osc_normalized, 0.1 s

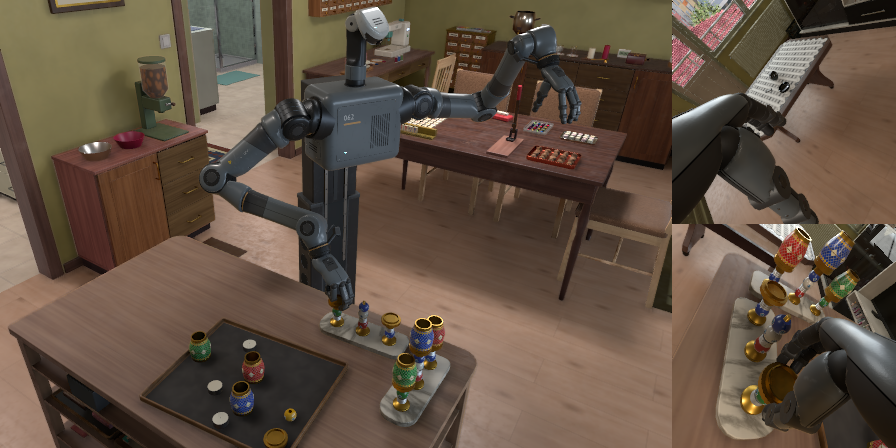R 398 -249 101, 0 1 -100, 99 13 0, 48, tips 17 15 124, 27 80 125, 6 80 124, -13 41 65. L 422 461 555, 0 0 -100, -100 0 0, 96, tips 17 13 122, 29 -106 123, 6 -107 125, -18 -107 121. Camera 1442 -857 1020, -76 43 -49, 49 87 2

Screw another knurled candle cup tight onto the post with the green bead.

[0.002, -0.002, 0.000, 0.007, 0.001, -0.270, 0.33, -0.002, 0.010, -0.004, 0.000, -0.011, -0.001, 0.000, -0.010, -0.001, 0.000, 0.000, -0.008, 0.000, 0.000, 0.000, 0.000, 0.000, 0.000, -1.00, 0.000, 0.000, 0.000, 0.000, 0.000, 0.000, 0.000, 0.000, 0.000, 0.000, 0.000, 0.000]
